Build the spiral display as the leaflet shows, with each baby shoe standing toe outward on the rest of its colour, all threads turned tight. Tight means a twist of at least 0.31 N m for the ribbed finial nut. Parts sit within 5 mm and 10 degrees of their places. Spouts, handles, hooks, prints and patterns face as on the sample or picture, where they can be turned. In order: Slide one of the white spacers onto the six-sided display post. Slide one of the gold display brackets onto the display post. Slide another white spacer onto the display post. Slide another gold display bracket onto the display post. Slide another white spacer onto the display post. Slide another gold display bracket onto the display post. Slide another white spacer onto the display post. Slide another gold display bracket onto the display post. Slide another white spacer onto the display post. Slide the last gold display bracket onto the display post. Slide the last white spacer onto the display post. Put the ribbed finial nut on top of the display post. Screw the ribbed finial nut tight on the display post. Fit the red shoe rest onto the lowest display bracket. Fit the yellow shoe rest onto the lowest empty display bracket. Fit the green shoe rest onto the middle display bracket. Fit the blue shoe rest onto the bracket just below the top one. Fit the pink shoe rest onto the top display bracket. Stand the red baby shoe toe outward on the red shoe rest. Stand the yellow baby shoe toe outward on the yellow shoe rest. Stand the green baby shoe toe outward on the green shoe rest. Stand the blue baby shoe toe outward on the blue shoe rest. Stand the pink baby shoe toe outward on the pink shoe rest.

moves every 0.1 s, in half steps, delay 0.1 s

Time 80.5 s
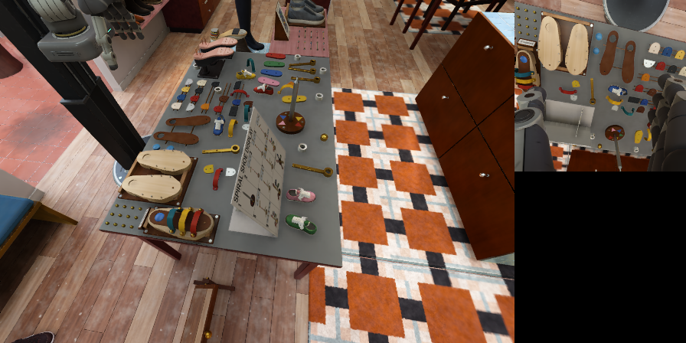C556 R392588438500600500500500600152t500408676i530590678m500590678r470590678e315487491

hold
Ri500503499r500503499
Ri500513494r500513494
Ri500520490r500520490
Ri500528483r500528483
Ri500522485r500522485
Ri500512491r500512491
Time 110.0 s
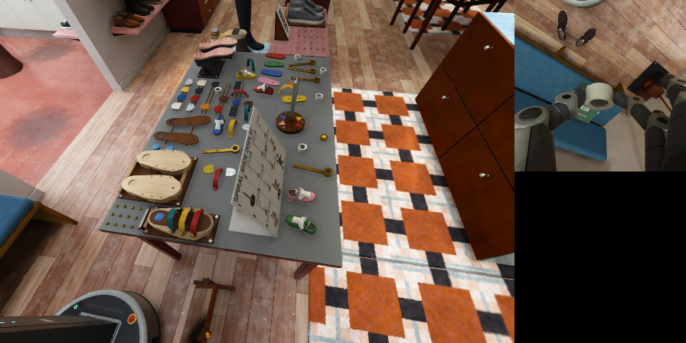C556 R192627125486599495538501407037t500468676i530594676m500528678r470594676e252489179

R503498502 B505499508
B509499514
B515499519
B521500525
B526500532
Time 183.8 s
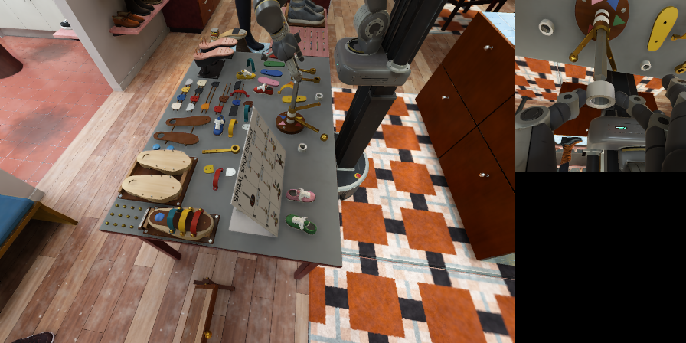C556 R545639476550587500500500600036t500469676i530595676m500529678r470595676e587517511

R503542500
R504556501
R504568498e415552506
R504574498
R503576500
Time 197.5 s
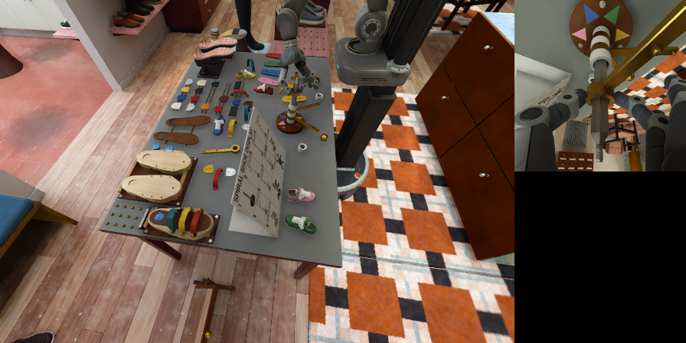C556 R545663477517588456594499534035t500469675i530598675m500528677r470594677e588518521

R503552500
R504524501
R504506501
R503502500
hold
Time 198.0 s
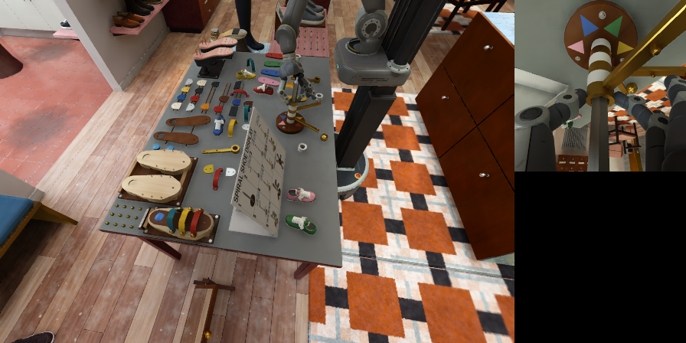C556 R545673477517588456594499534035t500470675i530598675m500528677r470594676e580522523

hold
Rt500523492i500499500m500466487
Rt500508498m500488497
Rt500499500i500501500m500501500
Rt500498500i500501500m500501500
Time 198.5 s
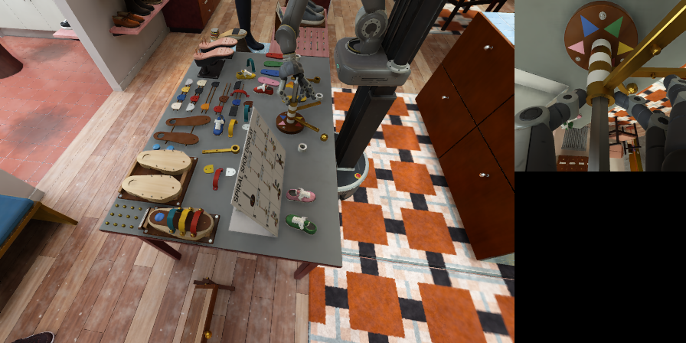C556 R545673477517588456594499534038t500468675i530597675m500530678r470594676e581522523

Rt500497500m500502500
Rt500496500m500503500
Rt500494500i500513492m500506500r500515492
Ri500519488r500517491
Ri500520487r500520488
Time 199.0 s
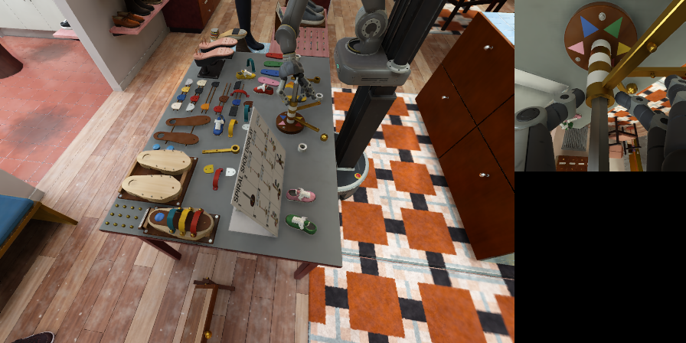C556 R545673477517588456594499534048t500463675i530604672m500535678r470601673e581521523

Ri500514490r500516489
R503496500i500509493r500513490
R498476513i500505495
R491456530i500503497r500505496
R478454555498498499500i500502498
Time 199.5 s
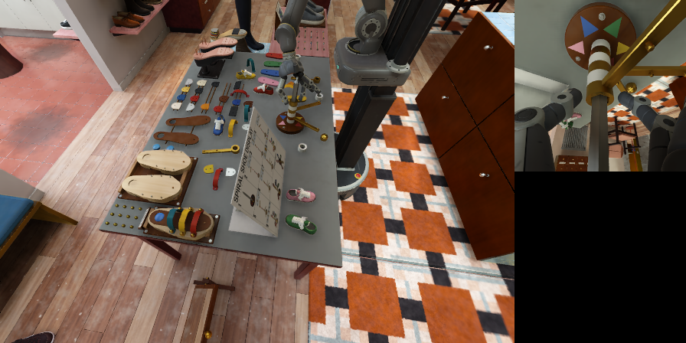C556 R544669479517588456594499534052t500461675i530623659m500537678r470623659e586519523

R466466579498496499500t500498500m500502500
R457486599500494500500i500501499e452532547
R454502610500492500500
R458510612498492499500
R462512613500492500500
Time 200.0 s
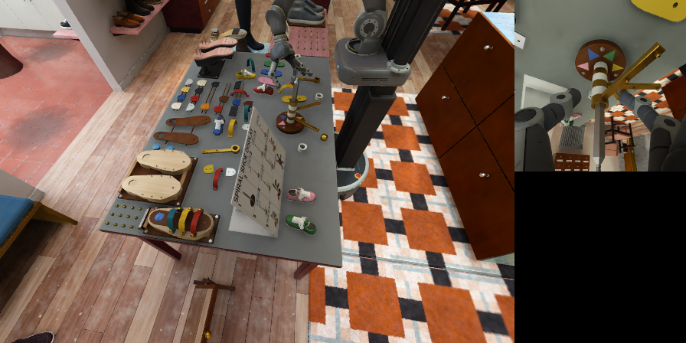C556 R533664504519588457592499538055t500460675i530624657m500538678r470625657e584521532

R468512615499492502500
R474512616499490502500
R480512618500490500500
R486514617500492500500e445564561
R495516619500492500500e451566563
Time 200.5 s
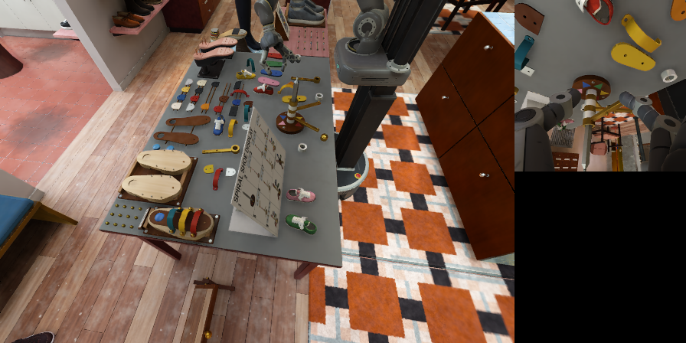C556 R525667537523588457589499546056t500459675i530625657m500539678r470625657e577530546

R502516619500490500500e453568560
R510516617502490501500e457568558
R519516616502490501500e461568558
R526518616500490500500
R533520614500490500500
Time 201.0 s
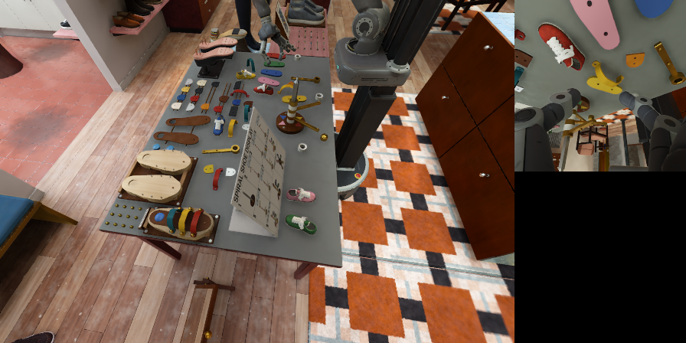C556 R527671570527587460584500555056t500459675i530625657m500539678r470625657e575540561

R542522610500492500500
R549520608502492501500
R555522605502490501500
R561524601500490500500e488572555
R567526599500492500500
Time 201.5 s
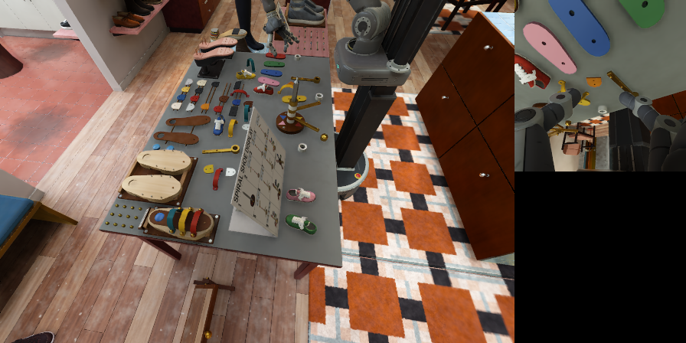C556 R539677601530587462579500562056t500459675i530625657m500539678r470625657e577550575

R572528595500492500500
R576530590500492500500
R579534585501492498500
R582538582503492500500
R580542574502492501500
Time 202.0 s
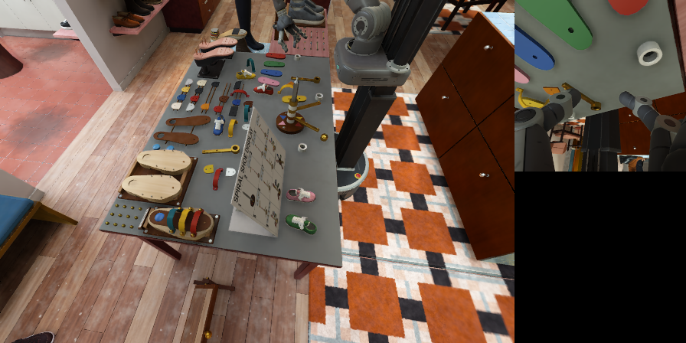C556 R562686629534587464573500568056t500459675i530625657m500539678r470625657e583561587

R567540557502494501500e501568537
R550536540500496500500
R528520520
R509506504503498500500
hold
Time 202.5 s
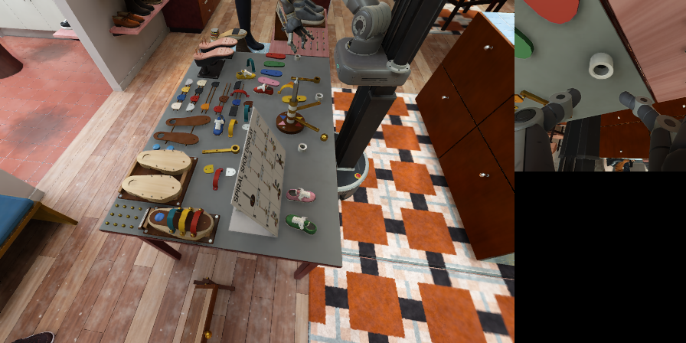C556 R573693639535587465571500571056t500459675i530625657m500539678r470625657e588568594

hold
hold
hold
R504502498
R504504498
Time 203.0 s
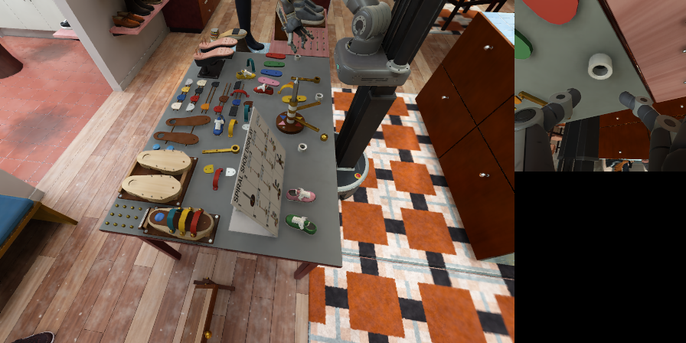C556 R573693639535587465571500571056t500459675i530625657m500539678r470625657e588568593

hold
R503502500
hold
hold
R503530500
R502556501
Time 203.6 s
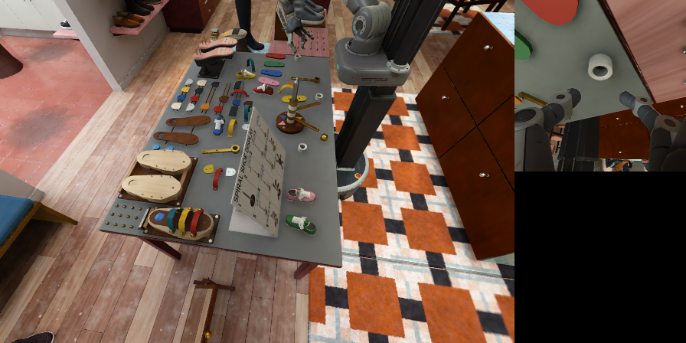C556 R572695639535587465571500571056t500459675i530625657m500539678r470625657e587570594

R502560501
R503546500499500502500t500503500m500496500
R504532498t500511500m500488500
R504522498m500488500
R503512500t500511500m500489500
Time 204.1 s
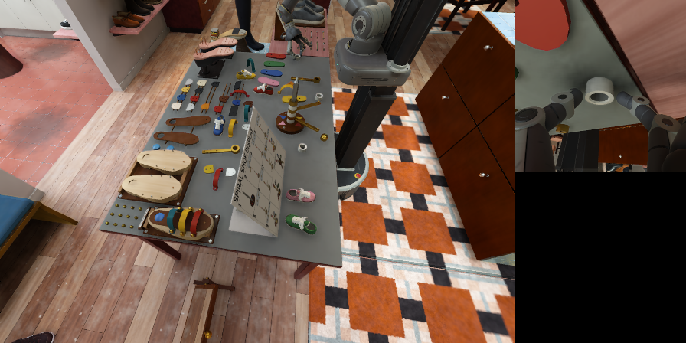C556 R572707639535587464571501571040t500466675i530625657m500530678r470625657e586579597

R503504500t500501500i500499501m500497499
Rt500504499i500495504m500490497r500497502
Rt500509497i500493506m500482494r500493506
Rt500512496i500492506m500480493r500493506
Rt500514496i500492506m500479493r500492506
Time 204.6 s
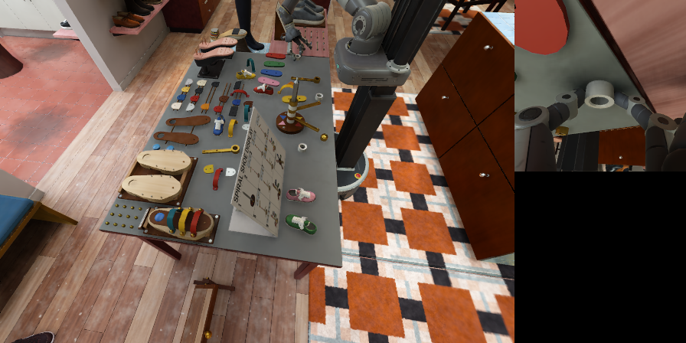C556 R572707639535587465571500571036t500468675i530617663m500528678r470618663e586579597

R502494497i500492506r500492506
R499470494i500492505r500492506
R488446486i500492505r500492505
R465434463i500492505r500492505
R441434441i500492505r500493504e454470461
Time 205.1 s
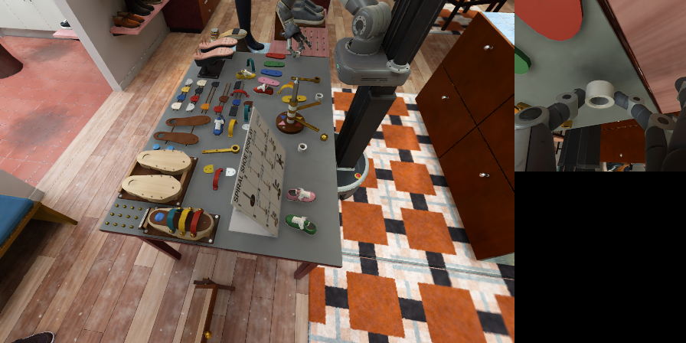C556 R568697635534587465571500571036t500468675i530607670m500528678r470607670e584570593

R429440430i500492505r500493504e451476458
R428446425i500491504r500494503e446484455
R430448419e446488455
R432448416i500495502r500496502
R436450413
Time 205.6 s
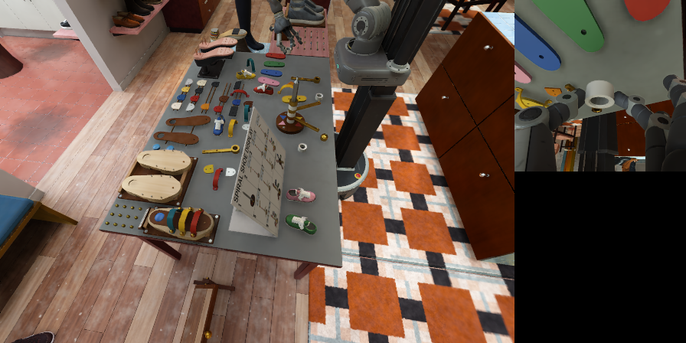C556 R546680612535587465570500571036t500468675i530595676m500528678r470598675e578555579

R440452411r500496501
R445452408
R448452404
R454452402e463498459
R458454400e467498460
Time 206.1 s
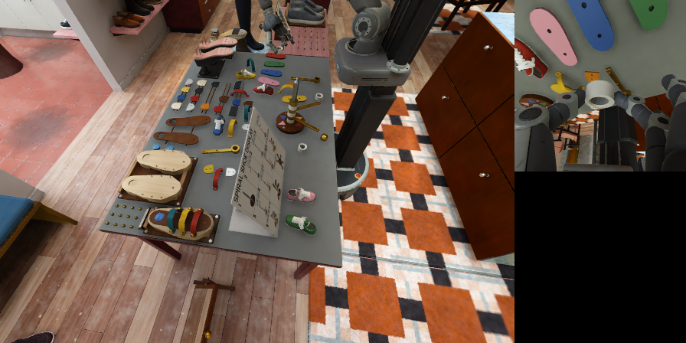C556 R531667588535587465570500571036t500468675i530594676m500528678r470595676e575542564

R467454398e466500459
R472454394e468498458
R478454392
R485456389
R492458389
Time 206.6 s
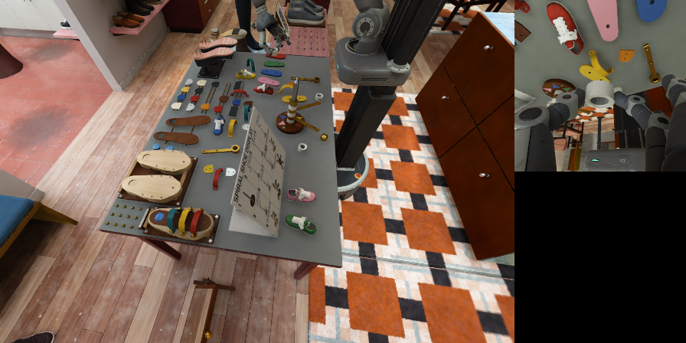C556 R523653555535587465570500571036t500468675i530594676m500528678r470595676e577531549

R498458388
R506460387
R514462387e486500468
R521462387e488500472
R527464389
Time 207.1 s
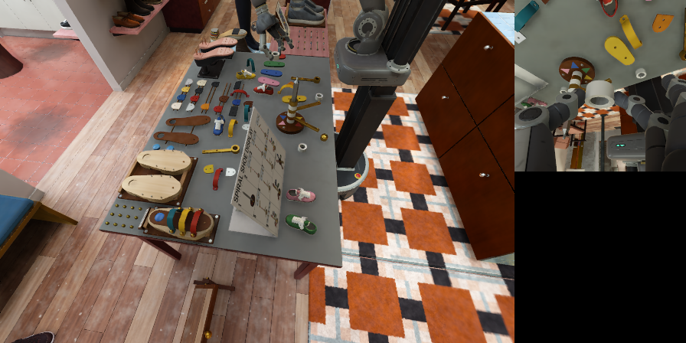C556 R525643526535587466570500571036t500468675i530594676m500528678r470595676e586521534

R531466390
R537468389
R543472391
R549474393
R553478393
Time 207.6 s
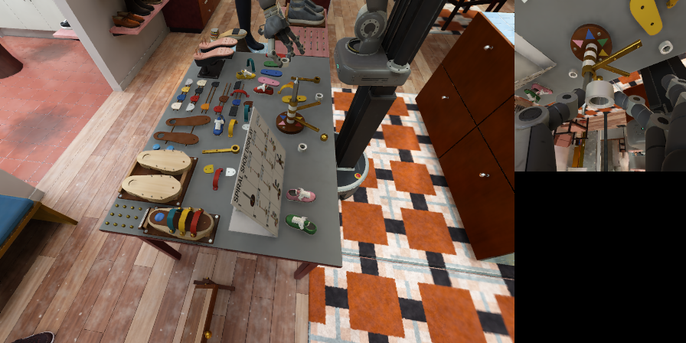C556 R535635496535587465571500571036t500468675i530594676m500528678r470595676e598513521

R554484399
R548492419
R535498444
R516500474
hold
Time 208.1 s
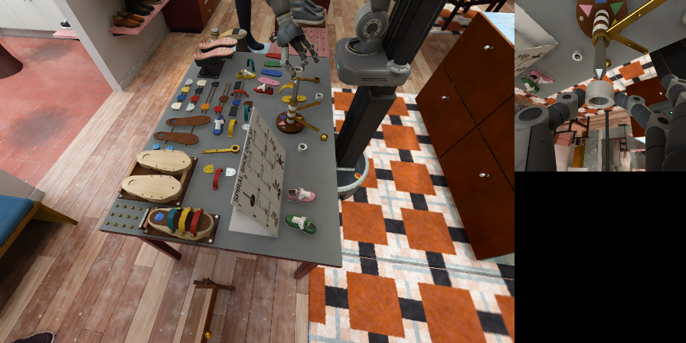C556 R545633477535587465570500571036t500468675i530594676m500528678r470595676e606511515

R503500500
R504500501
R506502499
R506510499
R507518497
